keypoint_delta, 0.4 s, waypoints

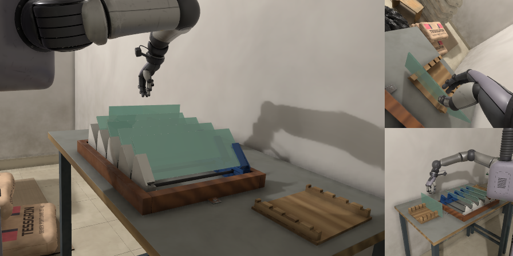R -152 145 1164, 13 97 -19, -55 23 80, 14, tips 13 26 104, 20 53 105, 5 52 105, -8 34 55. Base. Camera 1113, 2 22 98, 100 -7 0

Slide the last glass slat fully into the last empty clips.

R504511515493505510487502519t500500500i500500500m499500500r500501500 B500500500
